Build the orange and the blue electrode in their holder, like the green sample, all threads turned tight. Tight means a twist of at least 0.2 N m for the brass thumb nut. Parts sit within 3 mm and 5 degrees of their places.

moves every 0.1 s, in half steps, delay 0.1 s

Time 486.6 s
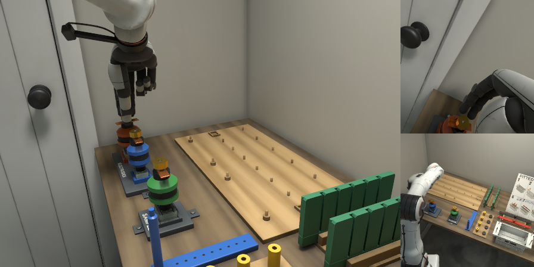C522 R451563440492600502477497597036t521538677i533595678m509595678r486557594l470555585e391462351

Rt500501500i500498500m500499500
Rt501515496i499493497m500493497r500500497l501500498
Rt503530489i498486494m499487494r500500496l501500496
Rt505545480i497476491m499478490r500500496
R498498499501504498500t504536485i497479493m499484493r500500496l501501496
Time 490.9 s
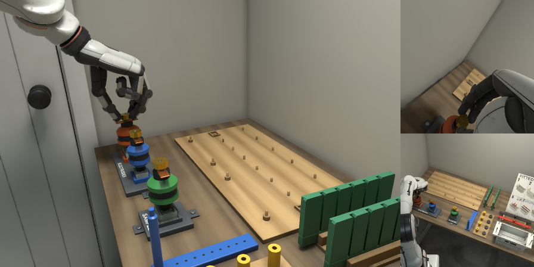C522 R450563440499600507582497557019t522548675i534591678m509586676r486561579l468560572e371460334

R502498497501468498500i499506500m500511502r501495506l501496507
R502500497500470500500i500501501m500506502r500499507l502496506
R503500499500470500500t500498501i500498500m500500501r500499505l501499505
R501500498502470501500t500499501m500498500l500501504
R501498498502468501500r500500503l500501504
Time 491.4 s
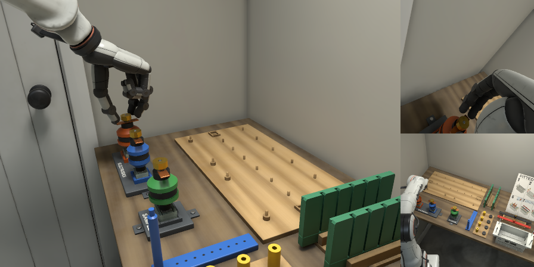C522 R450563440497600507562496578036t521538676i534596678m509597678r486558587l470556580e372460336

R503498499500466500500r500500503
R503500499500464500500r500500503
R501500498500462500500r500500503l501499501
R501498498500462500500r500500503
R503500499502464501500l501499501
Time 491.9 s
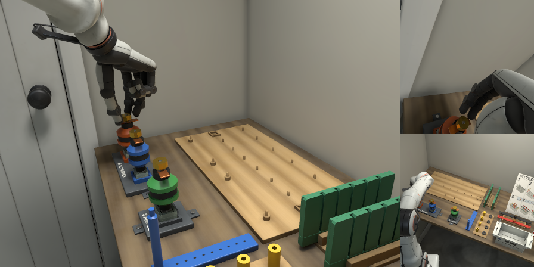C522 R451563440495600506533496594036t521538677i534595678m509595678r486557592l469556584e376460340

R503500499501464503500
R501500498499464502500
R501500498500464500500
R500500500500464500500
R500500500499464502500
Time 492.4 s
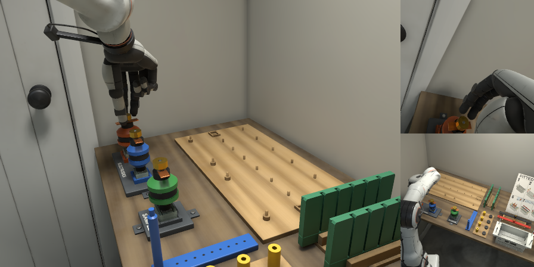C522 R451563440494600504499496600036t521538677i534595678m509595678r486557594l470555585e384461346

R501500498499464502500
R501500498499464502500
R500500500499464502500
R500500500500464500500
R500500500500464500500
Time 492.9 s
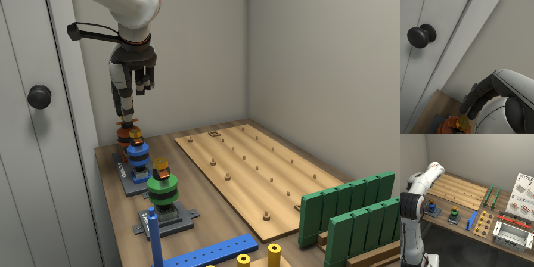C522 R451563440492600502465496594036t521538677i534595678m509595678r486557594l470555585e394463353

R500500500497464501500
R500500500497464501500
R500500500499466502500
R500500500499464502500
R499502502500464500500
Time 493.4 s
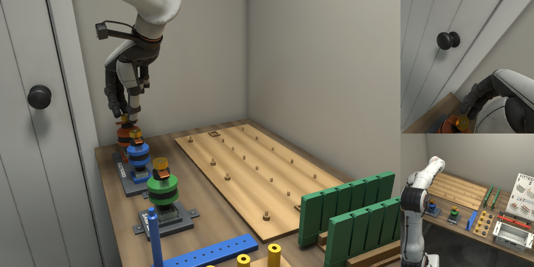C522 R451563441493600499435496576036t521538677i534595678m509595678r486557594l470555585e403467360

R499502502500464500500
R498500499497468501500
R498500499497482501500
hold
hold
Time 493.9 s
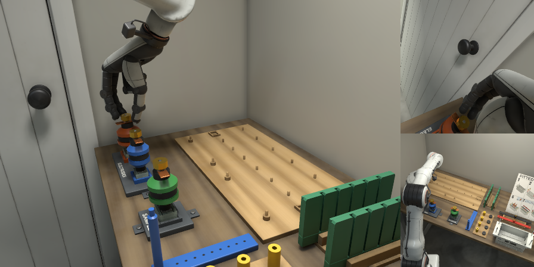C522 R451564441493600497416496554036t521538677i534595678m509595678r486557594l470555585e409472367

hold
Rt500504500i500497500m500497500
Rt500505500i500492500m500495500
Rt500505500i500496500m500495500
Rt500504500i500495500m500495500
Rt500504500i500497500m500495500
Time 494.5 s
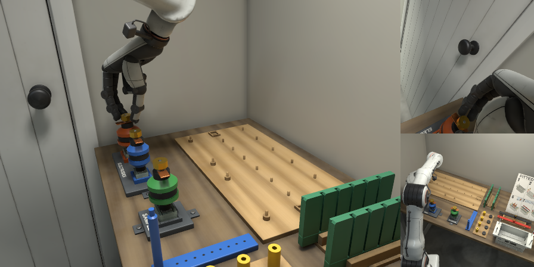C522 R451564441493600496416496555026t521543677i534589678m509591678r486557594l470555585e409472367

Rt500505498i500497499m500498499r500500499l500500499
Rt502520494i498491497m500492496r500501496l500501497
Rt502521493i498490497m500492496r500500496l501500496
Ri498489497r500500496l501501496
Rt502524491i498486495m499489495r500500496l501501496
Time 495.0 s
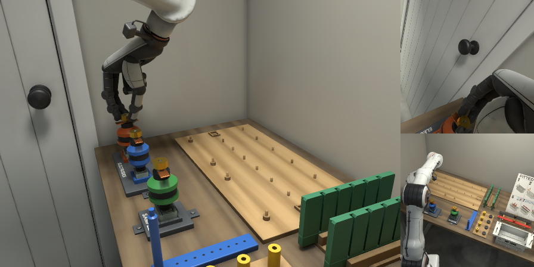C522 R451564441493600496416496555016t522549675i534587678m509586676r486557591l470556582e409472367

Rt502523492m499490496r500500496
Ri498485495m499489496r500501496l500501497
Rt503522493i497486496m500491497r499501496l500501497
Rt503520493i497487496m500492497r499501496l500501497
Rt502519494i497488496m500493497r500501496l500501497
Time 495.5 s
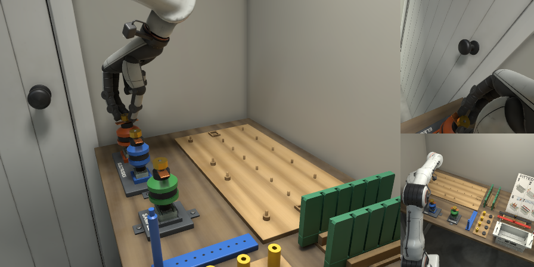C522 R451564441493600496416496555014t521549675i534586678m508584676r486558584l470558576e409472367

R499496497t502516495i498489497m500494498r500501497l500501497
Rt502514496i498490497m500495498r500502498
Rt502513496i499491497m500496498
R498496499t501511496r499502499
Rt501510497i499492498m500497499
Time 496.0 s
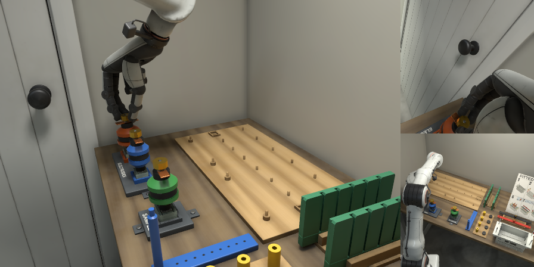C522 R451564441493600496416496555015t522549676i534587678m508584677r486560580l469559573e409472367

hold
Rt502513497
Rt503523492i497487495m500491496
Rt504532488i496482493m500487494
Ri496481493m500487494
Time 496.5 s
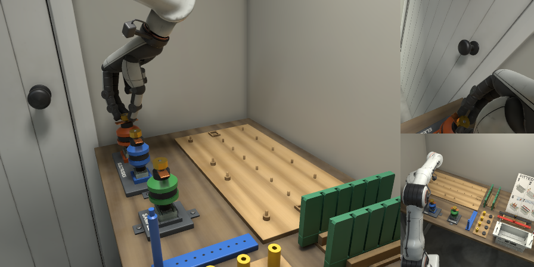C522 R451564441493600496416496555014t522549676i534586678m508584677r485561580l469559572e409472367

Rt504533487i496480493m499486494
hold
hold
hold
R499498497500510500500
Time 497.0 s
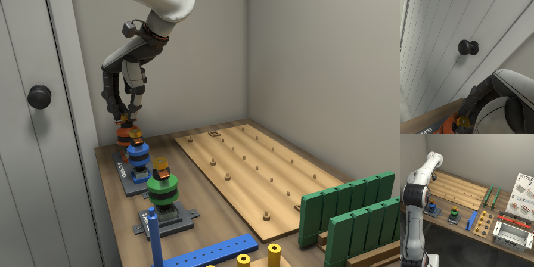C522 R451564441493600496416496555014t522550676i533586678m508583676r485561580l469559572e409472367

R499498497500522500500
R499496497500526500500t504535486i497478492m500486494
R499496497503526499500t506539483i496476491m500484492
R501496496503526499500t506533486i496480492m500486493r500501499
R499498494500526500500t507532487
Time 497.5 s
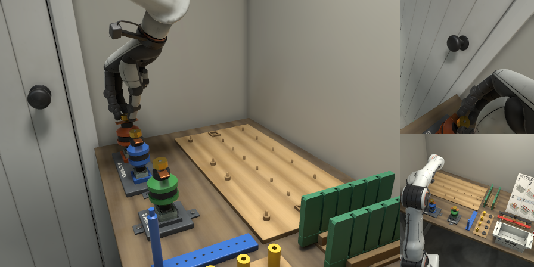C522 R451564441492600498429496570013t519550676i534585678m508583677r485561580l469559572e406469363

R499498497500526500500t508535485i496479491m500485492
R499496497501526498500t507529489i496482493m500488494
R499496497501526498500t508533487i496480493m500486494
R498496496501524498500t509537484i495478491m500484492
R499496497503518499500t510541481i495476490m499481491
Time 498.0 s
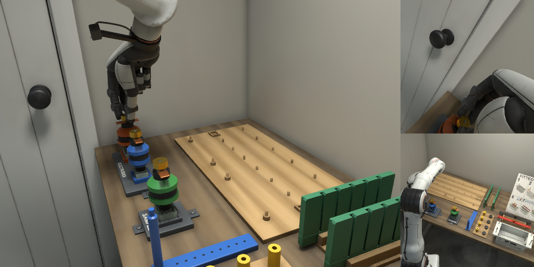C522 R451564441492600499448497585013t519550676i534586678m508584677r486561579l469559572e401466358

R499496497503512499500t510540482m499482491
R499496497500510500500
R498496499500510500500
R499496497500510500500t510538483
R499496497501508498500
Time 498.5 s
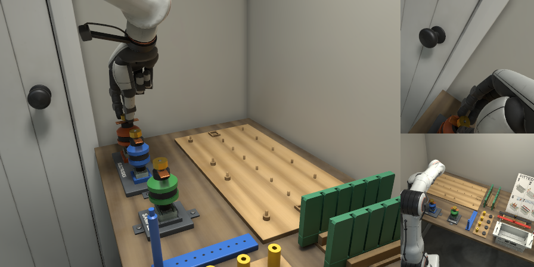C522 R451564441492600500456496590013t519550675i534586678m508584677r486561579l469559572e398465356

R499498497501508498500t510537484i496477491m500483492
R498498499500506500500
R498496499500506500500
R499496497500506500500t510536485m499484492
R499496497500506500500t510535485i494478491
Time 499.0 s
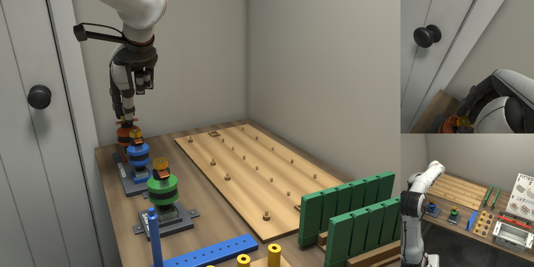C522 R451564440492600501463496593013t519550675i535585678m509584677r486561579l469559572e396464354

R499498497500506500500t510534486m500485493
hold
Rt510536485i495477491m500485493
hold
R499498497500500500500
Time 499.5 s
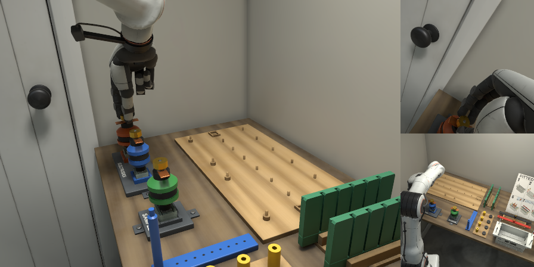C522 R451564440492600501465496594013t520550676i534586678m509583676r486561579l469559572e395464354

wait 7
Rt511536485i496476490
hold
hold
R498498499500494500500t509532487i495478492m499487494
R498496499500486500500t504515496i497490497m500494498
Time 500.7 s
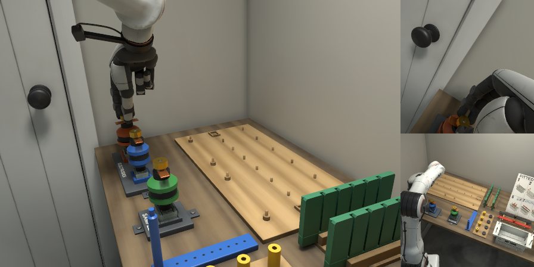C522 R451564440492600501464496593013t521550676i535586678m509583676r486561579l469559572e395464354

R500496500500482500500t499500500i500501500m500501500
R500496500500480500500t499499500
R500496500500474500500t500499500i500501500m500502500
R500494500500468500500t500499500i500501500m500502500
R501496498500464500500t500497500i500503500m500504500
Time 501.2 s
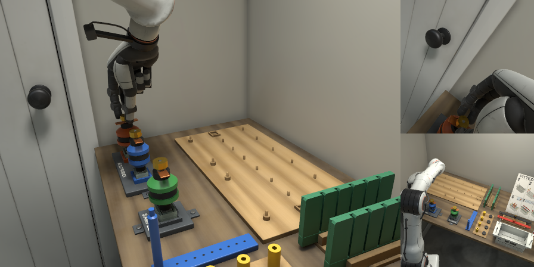C522 R451563441492600500448496585018t521547676i535588679m508585677r486561579l469559572e400466357

R498498499500464500500t500492499i499507499m500509500r500498506l501498505
R498502499499464502500t500493500m501509501r500498505l500498504
R500502500497464501500i499502500m501504501r500497509l501497508
R500502500497464501500r500500506
R497500501499466502500r500500505l500500504
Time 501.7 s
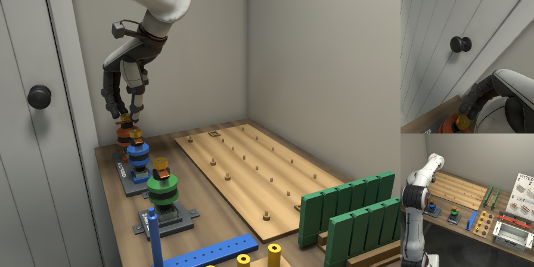C522 R452563441493600497422497563034t521540676i534595678m509595678r486558586l469556578e407470364

R498500499499480502500r500500503l501500503
R498500499500494500500r500500503
Rr500499502l501500502
Rr500499502
Rl500500501
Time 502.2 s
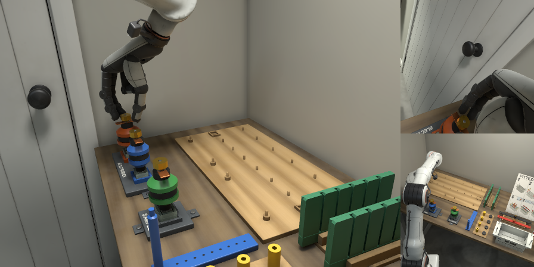C522 R451564441494600496413496549033t521539676i534594678m509594678r486558593l470556584e410473368

R498498499500492500500
R498498499500486500500
R498498499498490499500
hold
hold
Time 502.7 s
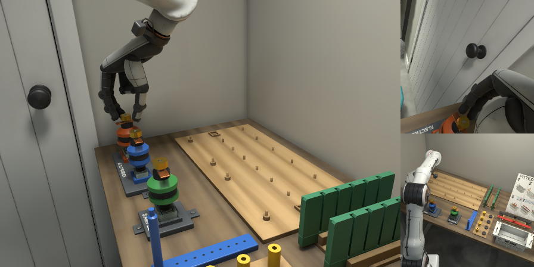C522 R451563441494600495410497543033t521539676i534594678m509594678r486557594l470555585e411474370

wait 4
R499500497
hold
hold
hold
Rt500504500i500494500m500495500
hold
Rt500504500i499494500m500495500
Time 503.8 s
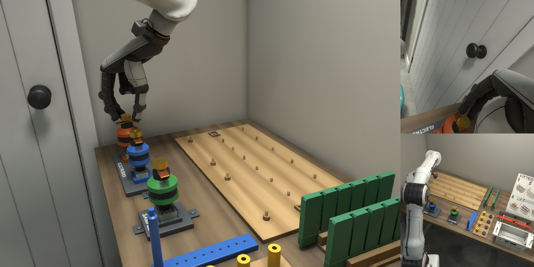C522 R451564441494600495410497543033t521539676i534593678m509593678r486557594l470555585e411474370

Rt500503500i499496500m500496500
Rt500503500i500499499
Rt501500500i500499499m499500500
Rt501508498i499494499m499496499r500500499l501500499
Rt502521494i498488497m499490496r500500496l501500496
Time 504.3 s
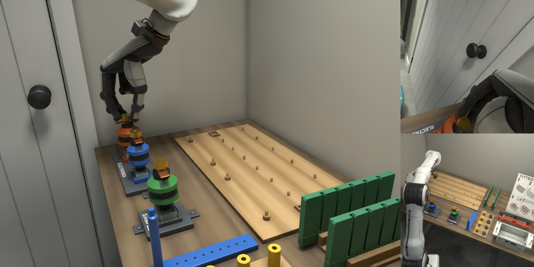C522 R451564441494600495410497543020t521545676i534586678m509587678r486557594l470555585e411474370

Rt503533488i497482494m499484493
Rt503531488r500500496l501501496
Rt503526490m500487494r500500496l501501496
Rt502521493i498487496m501489496r500500496
Rt502517495i498489497m501491497r500501496l500501497
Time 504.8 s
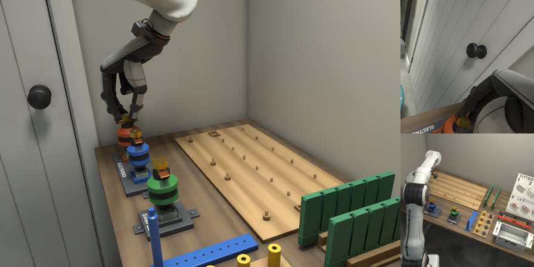C522 R451564441494600495410497543015t522548676i534584678m508585677r486557587l470556578e411474370

Rt501513496i498491497m500493497r500501496l500501497
Rt501509498i499493498m499495498r499501496l500501497
Rt502520494i498488496m499490496r499501497l500501498
Rt504537485i496480492m499482492r499502499
Rt506547478i495475490m499478489r500502499
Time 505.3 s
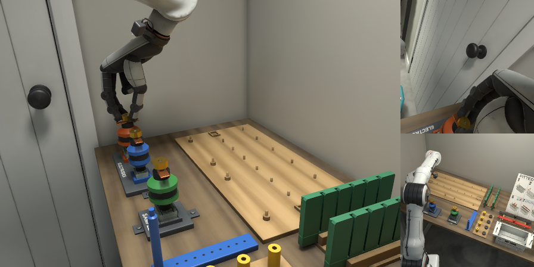C522 R451564441494600495410497543015t522548676i534584678m508584678r486558582l469558574e411474370

Rt505546479r500502498l500501499
Rt505543481
Rt504536485i496478492m499482492r500501497l500501498
Rt503530489i497482494m500485494r499502498
Rt502526491i497484494m500488495
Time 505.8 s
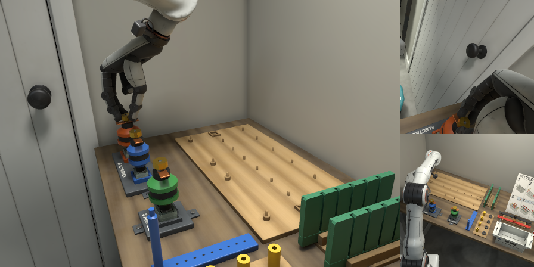C522 R451564441494600495410497543014t521548676i534584678m508584677r486561579l469560572e411474370

Rt502524492i497485495m500489495r500501500
Rt501512496i498492497m500494497
Rt500501500i500501500m500499500r500499500
Rt500499500m500501500
Ri500502500m499501500
Rt500499500i500502500m500502500
Rt500498500i500502500m500502500
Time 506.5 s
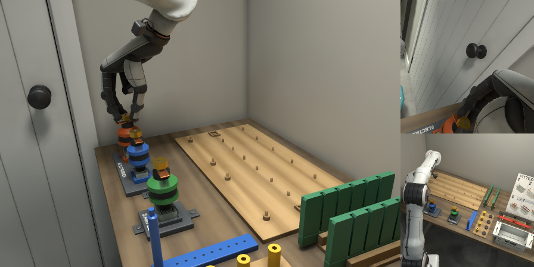C522 R451564441494600495410497543019t521546676i534586679m508586678r486561579l469560572e411474370

Rt500493500i500508500m500507500r500500504l501498505
Rt500495500i499508499m500507499r500498505l500498504
Ri499504499m501504499r500497510l501497507
Rm501500500l501499504
Ri500498500r500500505
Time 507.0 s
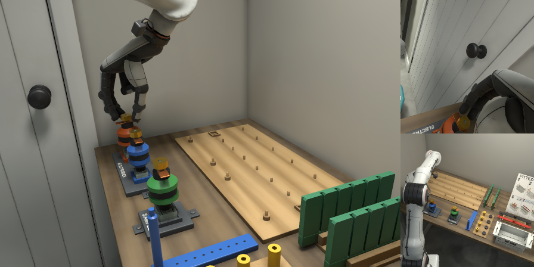C522 R451564441494600495410497543032t521540676i533594678m509593677r486558587l469557578e411474370

Rr500500503l500500502
Rr500500503l500500502
Rl500500502
Rr500499502l501500502
R500498500l501500502
R501498498500502500500
R501498498l500499502
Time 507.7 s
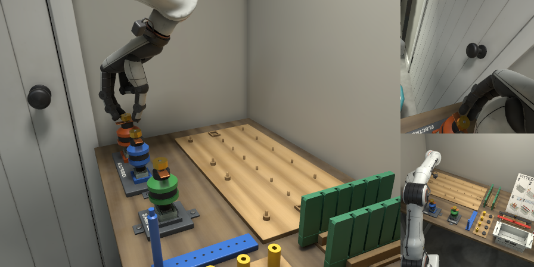C522 R451564441494600495410497543031t521540676i533592678m509593678r486557594l470557583e411474370

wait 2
Rt500502500i500498500m500497500l501500500
Rt500505500i500496500m500495500
Rm500495500
Rt500504500i500496500m500496500
Rt500499500i501500500m500499500
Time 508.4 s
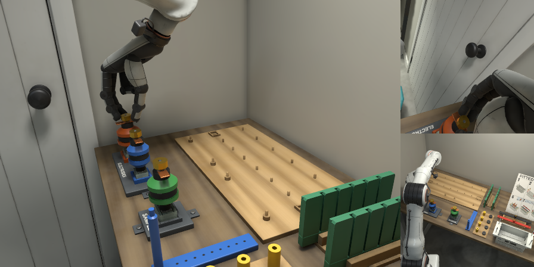C522 R452564441494600495410497544023t521544676i533590678m509588678r486557594l470556584e411474370

Rt501510497i499495499m499495498r500501498l500500499
Rt502525491i498489496m499489494r500500496l500500496
Rt504537485i497482494m499483492r500500496l501500496
Rt504536485i497481493m499483492r500500496l501501496
Rt504537484i497479492m499482492r500500496l501501496
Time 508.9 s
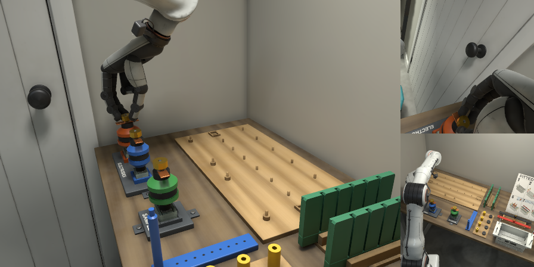C522 R452564441494600495410497544014t522550675i533587678m508584676r486557590l470556581e411474370

Rt504535485m500485493r500501496
Rt503531487i496481493m500488495r500501496l500501497
Rt502526490i496485495m500491496r500501496l500501497
Rt502521493i497487496m500493498r500501496l500501497
Rt501517494i498489496m501495498r499501497l500501497
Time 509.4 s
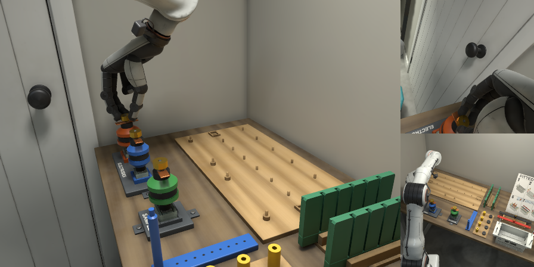C522 R452564441494600495410497544013t522550675i534587678m508582676r486558584l470557576e411474370

Rt501509497i499494498m500497498r500500499l500500499
Rt500501500i499500500m500499500r500499502l500499502
Rt500499500i499500500m499500500
Rt500499500i500501500m500501500
Rt500499499i500502499m500502499
Rt500498500i500502500m500503500
Rt499494501i500504500m500507501r500499503l501500502
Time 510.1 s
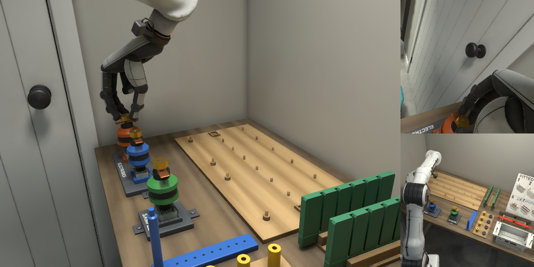C522 R452564441494600495410497544018t522547675i534591678m508584676r486557583l469557575e411474370

Rm501509501r500500505l501498504
Rt500496501i500501500m501506501r500499505l501497504
Ri500499500m501502501l501498504
Rt500499500r500500503
Rt500499500r500500503l500500502
